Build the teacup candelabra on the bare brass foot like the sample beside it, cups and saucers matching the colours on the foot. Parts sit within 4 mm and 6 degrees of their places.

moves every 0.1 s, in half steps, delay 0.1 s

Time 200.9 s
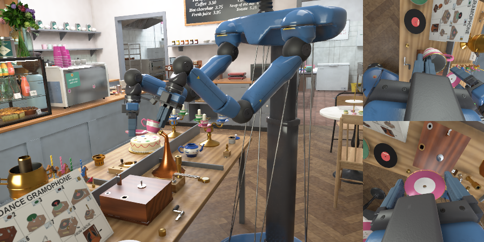C513 R445585560492599492492507599093e506550617 L476568518458589483417471548006e559564553

B471482469
B467479465
B464477462
B461476458
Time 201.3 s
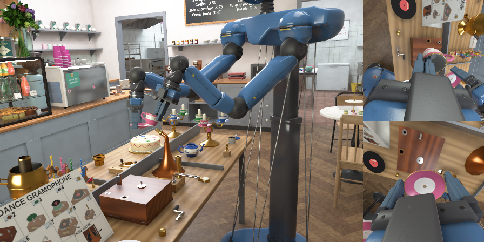C513 R445584594491599493503508600093e512550643 L472567548457589487423471557006e558564574

R503498503 B457474454
B454472450
B451471448
B449470446
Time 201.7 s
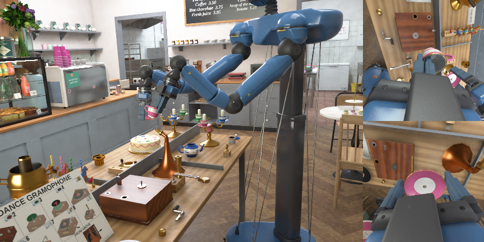C513 R452585639490599494517508598093e525550679 L471568591456589494432471568006e560564603

B447468444
B446468442
B445468442
B445467442
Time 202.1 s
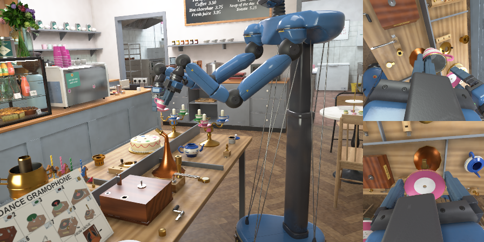C513 R468585692489599496534508594093e547550717 L479567641455589501445471578006e568564637

B445467441
B446468441
B447469443
B448469445
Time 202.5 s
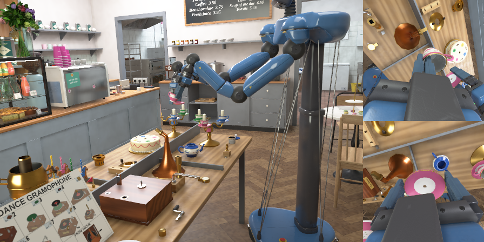C513 R494584741489599498550508586093e576550752 L495567689456589509460471587006e582564669

B450469447
B453471449
B455473452
B458475455
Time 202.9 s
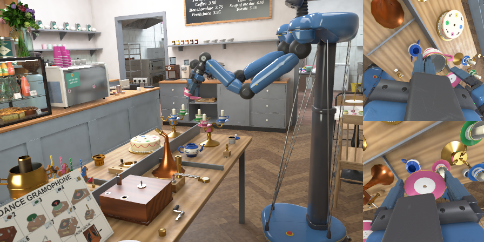C513 R524584780488599499563508577093e606550778 L517567729458589516474471592006e599564696

B462476459
B466478463
B470481468
B474484472
